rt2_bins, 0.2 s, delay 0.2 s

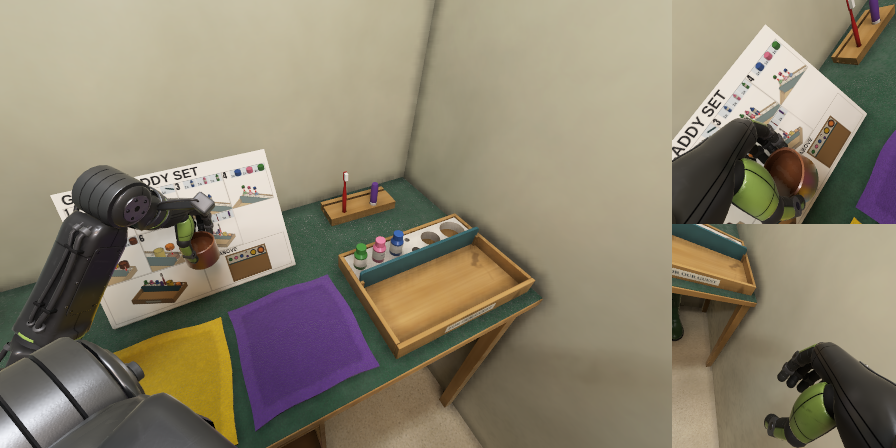R 385 -380 196, -1 -2 -100, 97 24 -1, 42, tips 15 18 124, 21 75 125, 4 75 125, -12 76 122, -28 78 109. L 316 484 183, 0 0 -100, -87 -50 0, 59, tips 15 -13 124, 21 -86 125, 4 -89 126, -12 -82 121, -28 -84 109. Base. Head 30 42. Camera 93 42 611, 64 37 -67, 50 -87 0

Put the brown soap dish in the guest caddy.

0 128 128 128 128 128 128 143 128 128 128 128 128 128 128 128 128 128 128 128 128 128 128 128 128 128 128 128 128 136 128 128 128 128 128 128 128 128 128 128 128 128 128 128 128 128 128 103 128 128
